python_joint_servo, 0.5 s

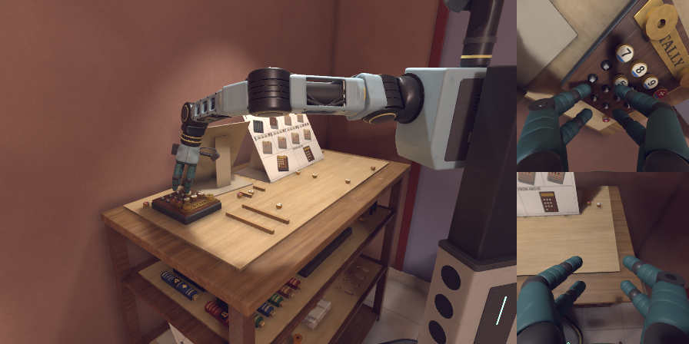R joints 104 84 -117 134 -124 30 -58, 480 -193 150, 65 46 -61, 58 -82 0, 49, tips 19 -32 131, 19 32 131, -19 32 131, -19 -32 131. L joints 58 101 -76 77 -93 67 151, 313 712 75, 3 25 -97, -99 15 1, 27, tips 18 21 130, 19 -22 131, -19 -22 131, -19 21 131. Torso joints 746. Base. Camera -587 682 418, 92 -21 -33, -23 -97 0
right.servo_j([1.815, 1.465, -2.051, 2.342, -2.161, 0.524, -1.019])
right.gripper.move(0.049)
right.move_thumb(0.019, -0.032, 0.131)
right.move_index(0.019, 0.032, 0.131)
right.move_middle(-0.019, 0.032, 0.131)
right.move_ring(-0.019, -0.032, 0.131)
left.servo_j([1.014, 1.770, -1.327, 1.346, -1.623, 1.174, 2.627])
left.gripper.move(0.027)
left.move_thumb(0.018, 0.021, 0.130)
left.move_index(0.019, -0.022, 0.131)
left.move_middle(-0.019, -0.022, 0.131)
left.move_ring(-0.019, 0.021, 0.131)
torso.move(0.746)
base.move(0.000, 0.000, 0.000)

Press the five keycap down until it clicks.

right.servo_j([1.817, 1.469, -2.051, 2.342, -2.153, 0.523, -1.028])
right.gripper.move(0.048)
left.servo_j([1.019, 1.799, -1.282, 1.379, -1.629, 1.220, 2.629])
left.gripper.move(0.029)
left.move_thumb(0.019, 0.023, 0.132)
left.move_index(0.019, -0.023, 0.130)
left.move_middle(-0.019, -0.021, 0.131)
left.move_ring(-0.019, 0.022, 0.131)
torso.move(0.745)
